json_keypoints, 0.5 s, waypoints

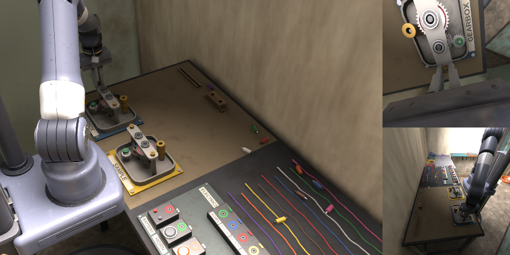R 293 417 116, 0 0 -100, -100 -3 0, 13. Base. Camera -48 -752 939, 40 63 -67, 85 -53 1
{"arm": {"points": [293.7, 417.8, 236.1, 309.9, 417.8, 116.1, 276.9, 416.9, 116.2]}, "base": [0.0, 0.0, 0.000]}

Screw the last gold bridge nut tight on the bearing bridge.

{"arm": {"points": [293.8, 417.1, 236.4, 298.3, 408.4, 116.4, 288.2, 425.7, 116.4]}, "base": [-0.1, -0.1, 0.000]}
